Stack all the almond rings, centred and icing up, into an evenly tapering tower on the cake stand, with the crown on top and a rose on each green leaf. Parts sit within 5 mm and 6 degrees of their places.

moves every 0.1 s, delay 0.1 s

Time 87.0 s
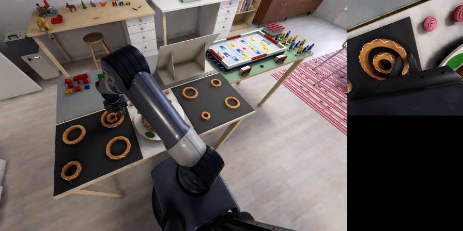C557 R422671362500600500592500540018e471557321

hold
R501499500500500501497
hold
R501499500500500500497
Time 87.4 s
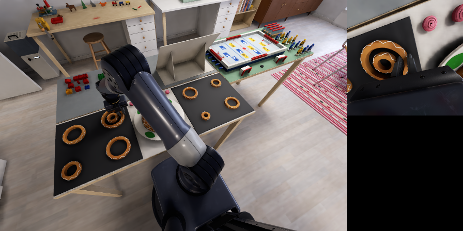C557 R423671362500600500592500540014e471556321

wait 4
R501492499
R501484499
R501478500501500500500
R501476500
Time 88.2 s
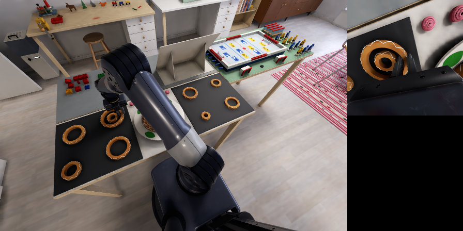C557 R423668362500600500592500540013e472555320

R501479500
R501483500
R501490499
hold
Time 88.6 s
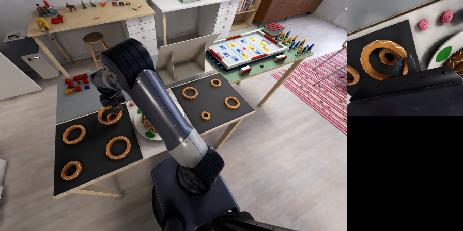C557 R423659363500600500592500540013e475551317

hold
hold
R508493500
R516485500
R524477500
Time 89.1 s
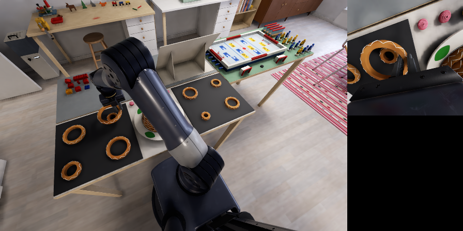C557 R424658362500600500592500540013e476550317

R530471499
R534468499
R536467499
R538470499
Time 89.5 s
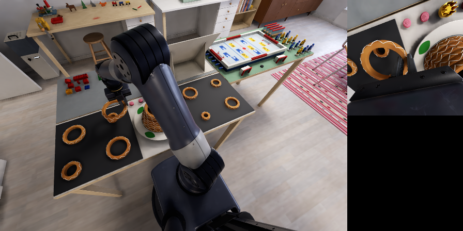C557 R436646362500600501592500540013e486541312

R540476499
R544485499499500500500
R547493499
R548497499
